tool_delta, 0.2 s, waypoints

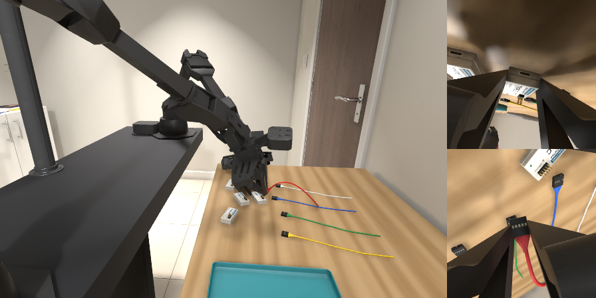R 99 268 511, 51 84 19, 22 -33 92, 12. L 88 320 600, 20 69 -70, 96 0 28, 24. Camera 337, 0 32 95, 100 0 0

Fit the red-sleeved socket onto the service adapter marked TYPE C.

R503506497495485484496 L500500500500500500496
